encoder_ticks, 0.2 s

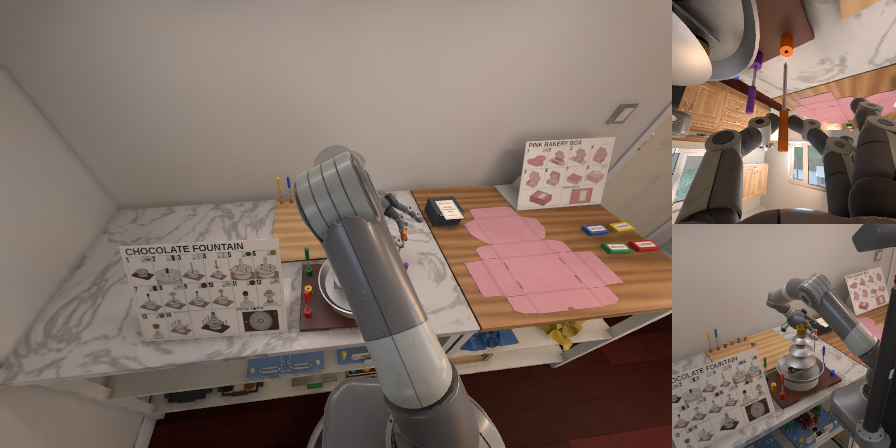R joints -41 43 -38 89 -42 99 6, 553 -21 189, -34 -63 -70, 88 -47 -1, 8, tips 0 -17 176, 30 96 176, 0 14 178, -30 95 176. Torso joints 771. Base. Camera 21 160 782, 70 3 -71, 4 -100 0
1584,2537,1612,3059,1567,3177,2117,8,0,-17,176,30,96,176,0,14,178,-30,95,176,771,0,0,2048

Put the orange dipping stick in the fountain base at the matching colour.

1587,2547,1618,3068,1578,3155,2133,0,0,-8,172,30,96,176,0,-1,171,-30,95,177,771,0,0,2048
